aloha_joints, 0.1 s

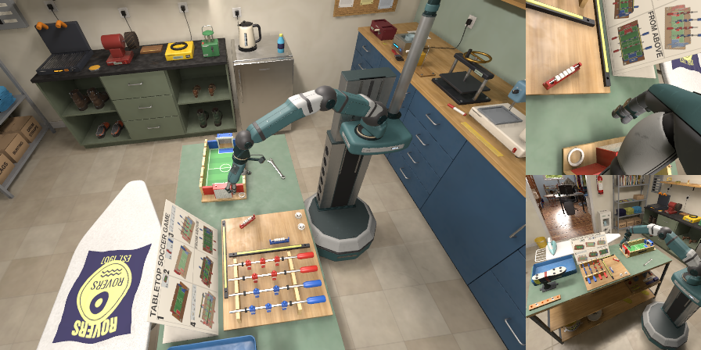R joints 72 54 55 51 -27, 267 -655 152, -33 15 -93, 60 -72 -33, 96, tips 16 -12 123, 21 102 126, 4 106 125. Torso joints 680. Base. Camera 1062 -599 1053, -68 4 -74, 10 99 -4
[1.264, 0.951, 0.962, 0.893, -0.465, 1.00, 0.016, -0.012, 0.123, 0.021, 0.102, 0.126, 0.004, 0.106, 0.125, 0.680, 0.000, 0.000, 0.000]

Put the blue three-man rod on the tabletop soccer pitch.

[1.265, 0.949, 0.965, 0.891, -0.466, 1.00, 0.016, -0.012, 0.123, 0.021, 0.105, 0.124, 0.004, 0.106, 0.125, 0.680, 0.042, 0.000, 0.000]
